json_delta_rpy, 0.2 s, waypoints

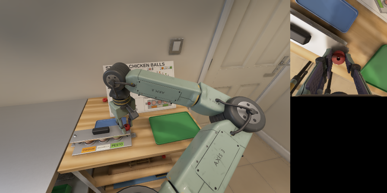R 547 20 86, 0 0 -100, 52 -85 0, 30. Base. Camera 242 -15 475, 79 -13 -60, -17 -99 0

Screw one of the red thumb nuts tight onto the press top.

{"arm": {"position": {"x": -1.2, "y": 0.4, "z": -0.1}, "rotation": {"roll": 0.0, "pitch": 0.0, "yaw": -51.1}, "grip": 0.18}, "base": {"forward": -0.4, "left": -0.2, "turn_left": 0.0}}
